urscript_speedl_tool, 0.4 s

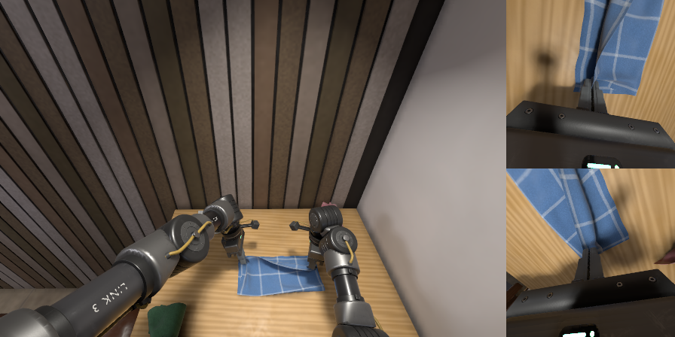R 199 719 392, -5 99 -12, 31 13 94, 2. L -37 770 437, 27 93 -23, -7 -22 -97, 2. Base. Head 0 38. Camera 1611, 0 62 79, 100 0 0

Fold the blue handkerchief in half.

speedl(in_tool([0.000, -0.017, -0.002, -0.03, 0.01, -0.01]), a=5) # right
rq_move(255) # right
speedl(in_tool([0.000, 0.000, 0.000, 0.00, 0.00, 0.00]), a=5) # left
rq_move(255) # left
set_base([0.000, 0.000, 0.000])
set_head([0.00, 0.00])
